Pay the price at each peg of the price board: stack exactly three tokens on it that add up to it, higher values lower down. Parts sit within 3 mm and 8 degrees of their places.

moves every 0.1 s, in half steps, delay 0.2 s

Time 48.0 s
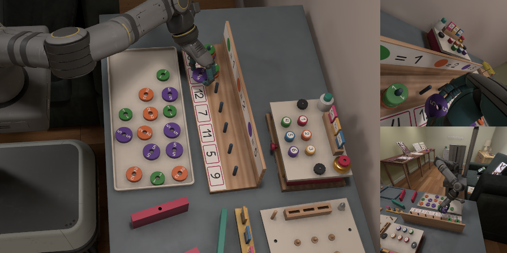C559 R528786457499600500570500429037t512515605i518565605m503564605e454719420

hold
R509502498
R503500500501500499500
hold
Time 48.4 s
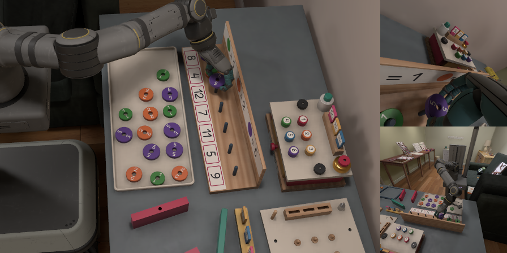C559 R535787455500600499571500430037t512515605i518565605m503564605e456722423

hold
R500510503
R498524504
R498540504
R500548503
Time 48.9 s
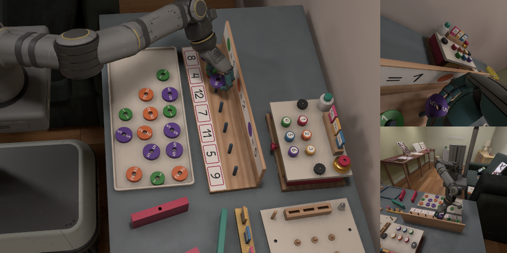C559 R535789456500600500571500430037t512515605i518565605m503564605e456723423

R500550500
R500548500t501508499i500494500
R500538500t500503500i500498500m500499500
R500526500t500499500i500501500m500501500
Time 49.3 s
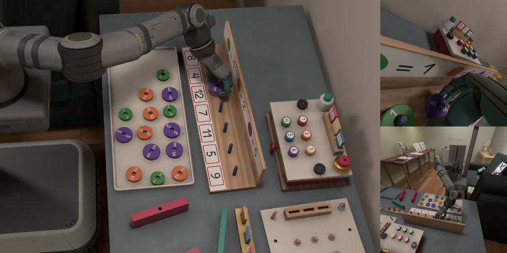C559 R535796456500600500571500430037t512515605i518565605m503564605e458727423

Rt500499500m500501500
Rt500498500i500502500m500502500
Rt501498500i500502500m500503500
Rt501494500i500506500m500506500
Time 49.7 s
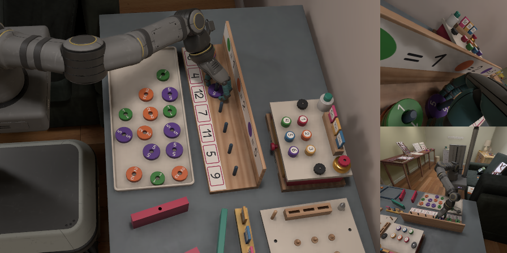C559 R535799456500600500571500430041t512513605i518566606m503566605e458728423

Ri500507500
Ri500507500
Rt500499500i499505499
R500486497m501501500
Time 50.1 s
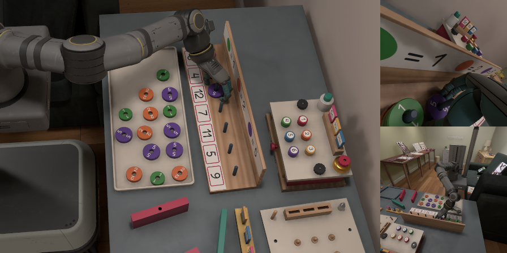C559 R535800456500600500571500430051t513508605i518573606m503571605e458728423

R499460496500502500500i500498500
R488438490500504500500i500497500
R467426479500508500500
R441430465500512500500i500498500
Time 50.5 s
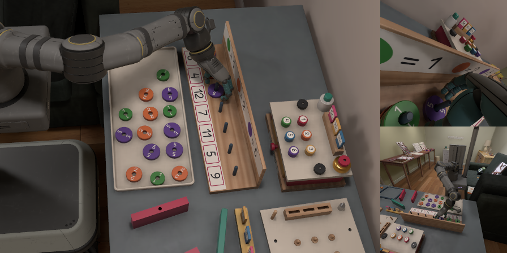C559 R535795455500600500570500429052t513508605i518573605m504571605e457726423

R416440450500516500500
R396458440500520500500
R383476431500524500500
R373496427500526503500
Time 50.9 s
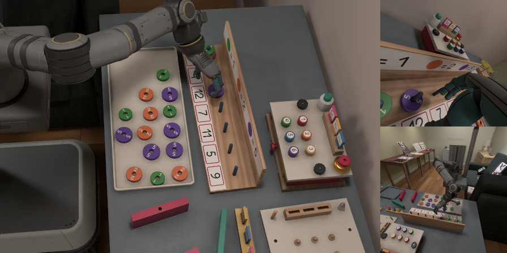C559 R523785449501600500565500424051t513508605i518571605m504571605e450717414

R369512425500528503500
R369526425500528503500
R371538428500528503500
R376546430500526503500
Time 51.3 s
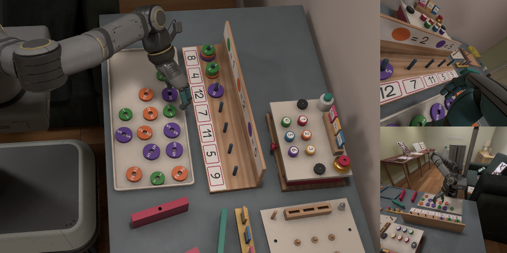C559 R503785437501600500553500415051t513508605i518571605m504571605e437710404

R381550433500524503500e432492456
R392548439500520500500e438498462
R410542450500516500500
R436532463500512500500
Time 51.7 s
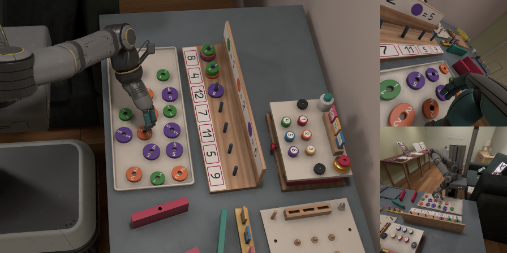C559 R483793426500600500541500409051t513508605i518571605m504571605e426708397

R464518479
hold
hold
hold
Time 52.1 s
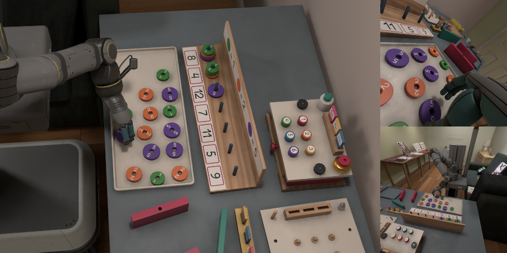C559 R475797422501600500536500407051t513508605i518571605m504571605e421707394

hold
R500516500
R499530501t500502500i500497500m500497500
R499536501t500508500i500491500m500492500
R501528501t500511500i500489500m500488500
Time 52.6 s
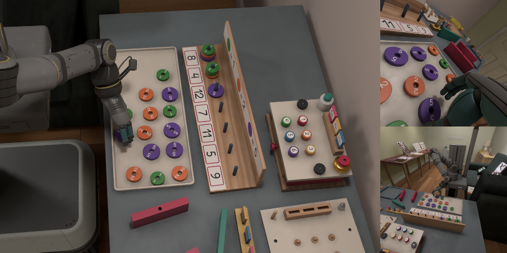C559 R475799422500600500536500407050t513508605i518570605m504571605e422708394

R500516500t500503500i500498500m500499500
R503508500t501506499i500497500m500501500
Rt501511498i500495499m500500499
R501498499t501510498m500498499
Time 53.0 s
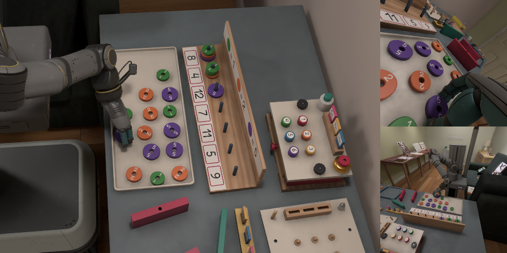C559 R475802422500600500536500407040t513513605i518565605m504565605e425710394

R503476500t500510498i500492499m500495499
R506450503500498500500
R523428514500494500500e477472508
R544424525499490501500t501510499
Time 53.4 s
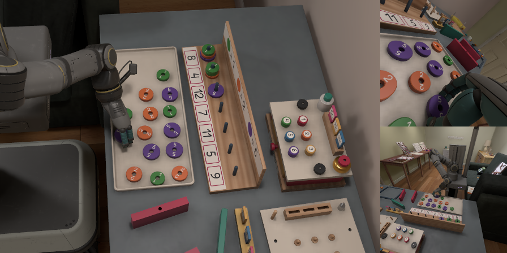C559 R475800422500600500536500407037t513514604i518564605m504565605e423708394

R572430540499486501500
R594440552500484500500
R609454563501480501500
R620466569501476501500
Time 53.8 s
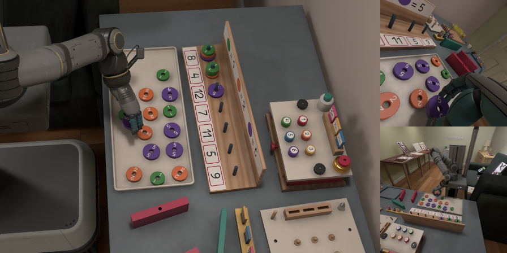C559 R487787428500600500543500410037t513514604i518563605m504564605e425705398

R629480572500474500500e586532546
R631490575501472499500
R631502575500472497500
R629508572500472497500
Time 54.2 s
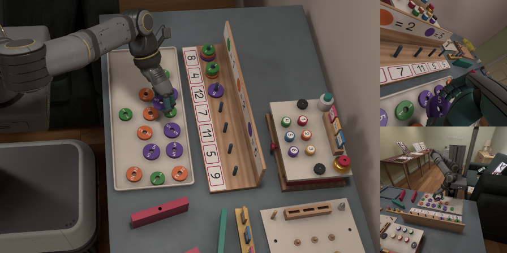C559 R504784438499600500554501416037t513514604i518563605m504564605e438709405

R623514569500474497500
R615516563500476497500
R598518554501480499500
R579516544499484499500
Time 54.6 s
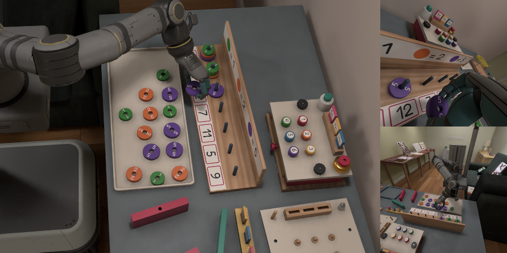C559 R524785450499600500566501425037t513514604i518563605m504564605e451717415

R550512528
hold
hold
R501500499501498499500
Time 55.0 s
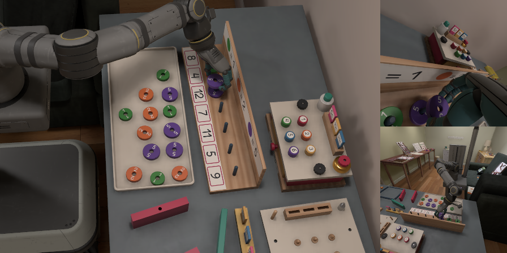C559 R535787456499600499571500429037t513514604i518563605m504564605e456722423

hold
hold
hold
R504502502
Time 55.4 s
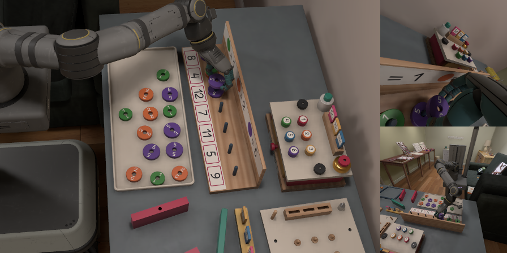C559 R535787456500600500571500430037t513514604i518563605m504564605e456722422

R506508503
R506514503
R503520503
R501526501
R500532500
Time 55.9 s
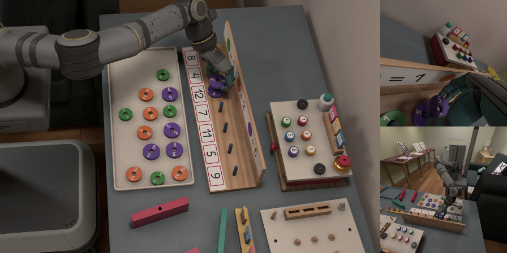C559 R536789456500600500571500430037t513514604i518563605m504564605e457724423

R500536497
R499536499t501508499i499495499m500498500
R499528499t500503500i500498500m500499500
R500516500t500499500i500501500m500501500
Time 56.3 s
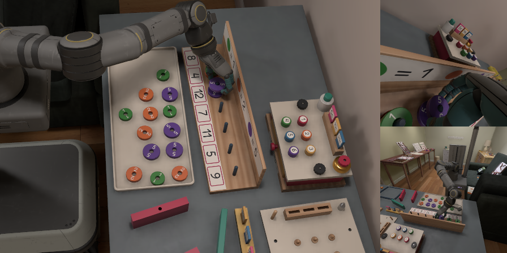C559 R536794456500600500571500430037t513514604i518563605m504564605e458726423

Rt500499500i500501500m500501500
Rt500498500i500502500m500502500
Rt500498500i500502500m500503500
Rt500495500i500506500m500505500
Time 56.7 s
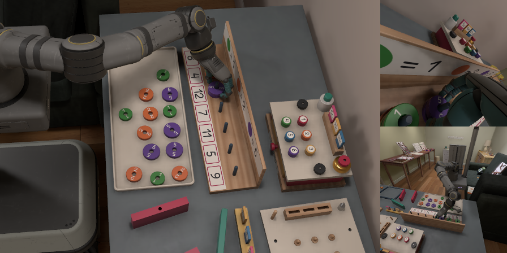C559 R536797456500600500571500430040t513512604i518565605m503566605e458727423

R500500500
Rt500497500
hold
R499490499
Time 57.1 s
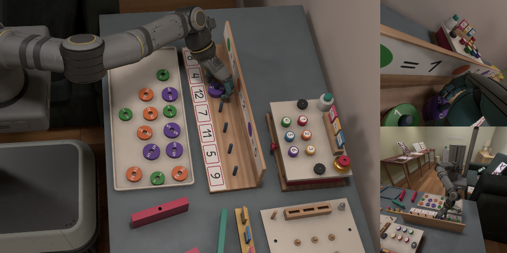C559 R536797456500600500571500430050t512508605i518571605m503570605e458727423

R499474499
R490456498t500503500i500498500m500499500
R473442497t501508500i500495500m500498500
R449440495500498500500t500503500i500499500m500499500
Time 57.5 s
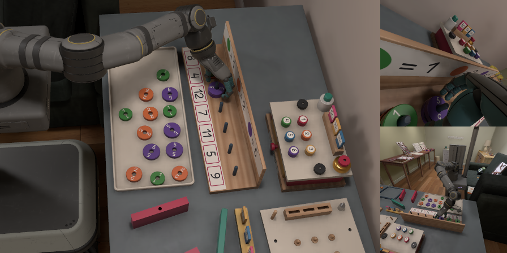C559 R535793456500600500571500430049t513509605i518570605m503570605e457726423

R425444495500496500500t500499500
R404460493500494500500i500501500
R387478492500492500500t500498500
R377500491499490501500
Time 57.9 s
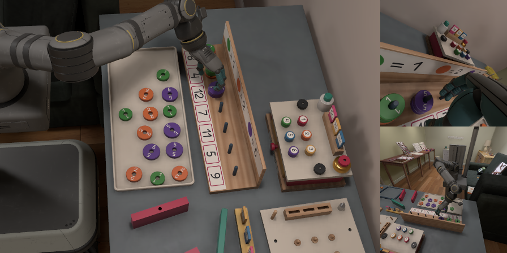C559 R525785456501600500573500431046t513510605i518569605m503569605e452718417

R372522490500490503500
R373538492500488503500
R380552494501490501500
R394556494501490501500
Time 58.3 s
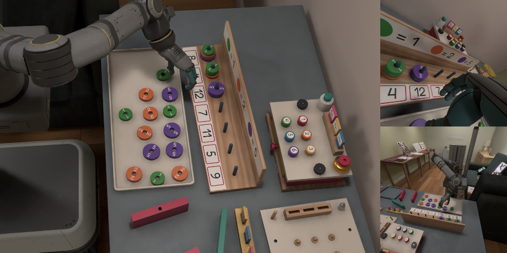C559 R503788454501600500577499436047t513510605i518569605m503569605e443711408

R411556495501492501500
R436544496500494503500
R463526498
hold
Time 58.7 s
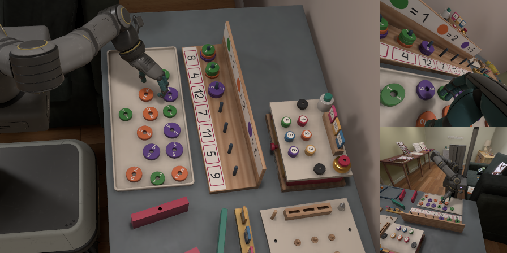C559 R490796454501600500580500440047t513510605i518569605m503569605e439711405

hold
hold
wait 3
R500514497
R502528496t500503500i500497500m500497500
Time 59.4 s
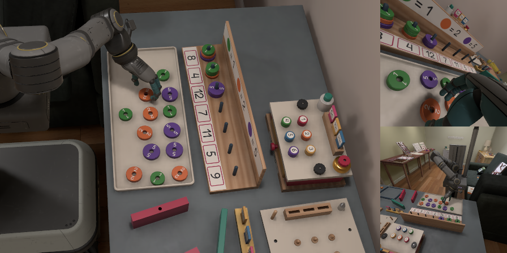C559 R488797454500600500580500440047t513510605i518569605m503569605e439711405

R502534496t500508500i500492500m500492500
R501528499t500511500i500489500m500488500
R501516499t500504500i500498500m500499500
R500508500t501507498i499496499m500500499
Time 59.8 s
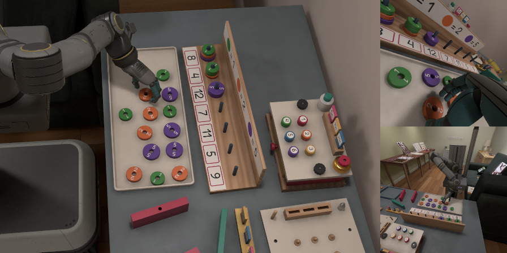C559 R488801453499600500580500440037t513514605i518564605m503564605e441713405

Rt501511497i499494498
R500496500t501510498m500498499
R501474499t501510499i500491499m500497500
R507448499
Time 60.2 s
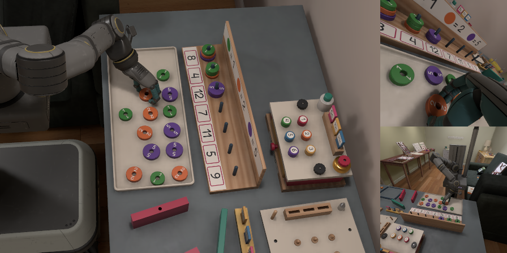C559 R488802453500600500580500440033t513517604i518564605m503563604e441713405

R530430500500502500500e479476495
R557426502500504500500
R590436504500508500500
R614448506500510500500
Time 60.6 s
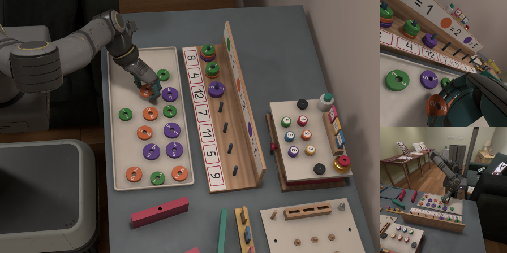C559 R490795453500600500580500440033t513517604i518563605m503562605e438710405

R631464507500510500500
R640478507500512500500
R640490507499512499500
R634500507500512497500
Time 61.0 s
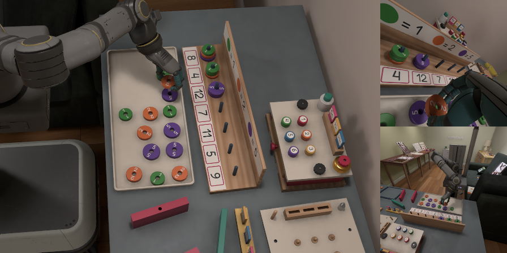C559 R508786454499600500576501436033t513517605i518563605m503562605e445712411

R617508506500510497500
R595510505
R562510503499504499500
hold
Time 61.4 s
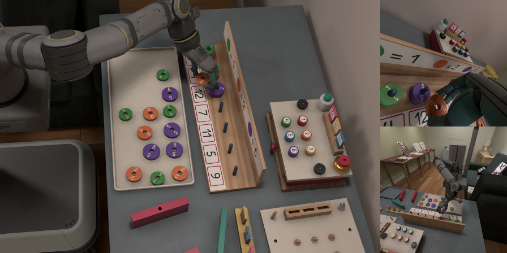C559 R529786455499600500572501431033t513517605i518563605m503562605e454720420

R511502500
hold
hold
hold
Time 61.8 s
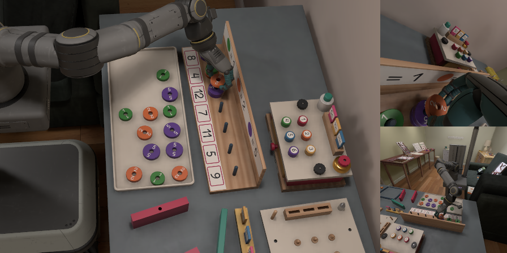C559 R535787455499600500571500430033t513517605i518563605m503562605e456722423

R499512499
R497524500
R497534500
R499536501t501508499i500494499m500499500
R500530500t500503500i500498500
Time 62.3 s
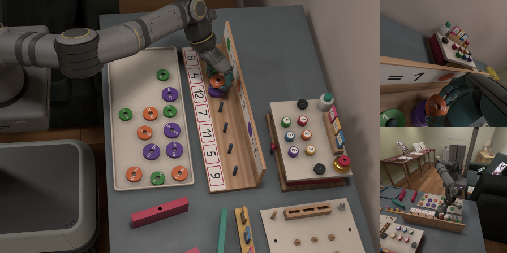C559 R535789455500600500571500430033t513517605i518563605m503562605e456723423

R500522500t500499500i500501500m500501500
Rt500499500i500501500
Rt500498500i500502500m500502500
Rt500498500i500502500m500503500
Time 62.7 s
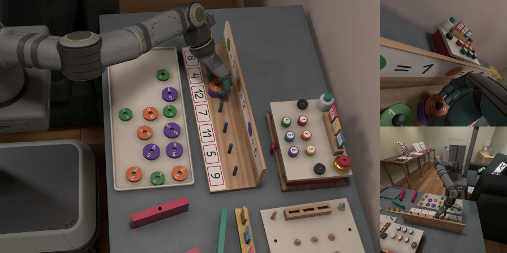C559 R535794456500600500571500430035t512515605i518564606m503562605e457725423

Rt500494500i500505500m500506500
hold
Ri500502500
Rt500499500
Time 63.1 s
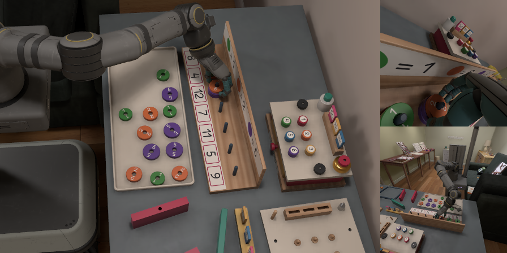C559 R535794456500600500571500430043t512512605i518568606m503567605e457725423

R500486497t501498500i499502500m500503500
R500462497
R493440490m500502500
R484430477t500499500
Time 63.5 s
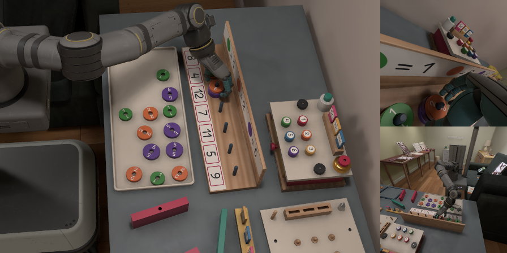C559 R535793455500600500571500430050t513508605i518570606m503571605e457724423

R472438455
R460452433
R448476414
R438498400
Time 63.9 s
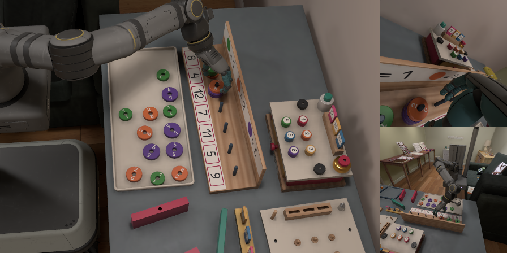C559 R530782448500600500571500430051t513508605i517571606m503571605e452718417

R430522388
R427540382
R427554382
R430562385
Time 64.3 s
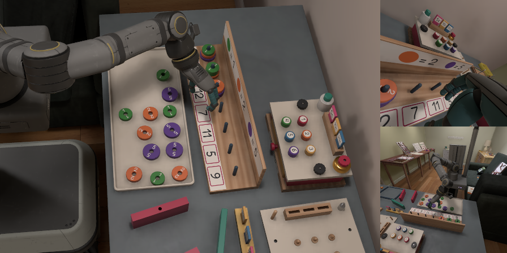C559 R521784433500600500571500430051t513508605i517571606m503571605e441713404

R436562398
R446554414
R460542439
R479524465
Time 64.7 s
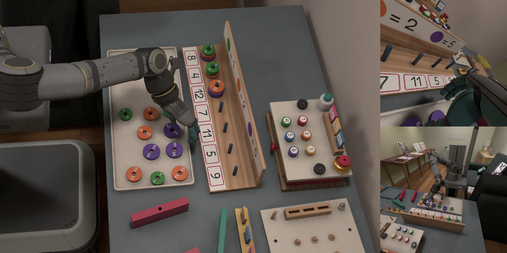C559 R509795414500600500571500430051t513508605i517571606m503571605e429713395

hold
R499502496
hold
hold
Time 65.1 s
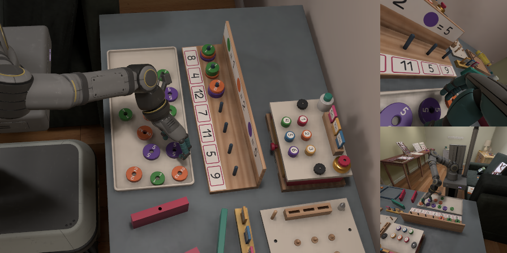C559 R507797411500600500571500430051t513508605i517571606m503571605e426714393

R500514500
R500526500t500502500i500498500m500497500
R500532500t500507500i500493500m500492500
R501526499t500511500i500489500m500488500
R500518500t500502500i500499500m500499500
